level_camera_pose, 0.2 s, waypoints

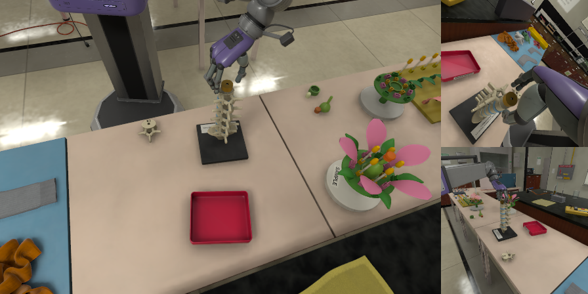R 44 481 486, 1 100 0, -88 0 -48, 55, tips 15 12 122, 24 83 123, 7 83 123, -8 31 78, -19 33 70. Base. Camera 1551, 5 86 51, 100 -6 0
R511620371501600500412500452055t500500500i500500500m500500500r500500500l500500500 B500500500

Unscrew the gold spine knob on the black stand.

R511621372501600500412500452049t500503500i500496500m500495500r500500499l501499499
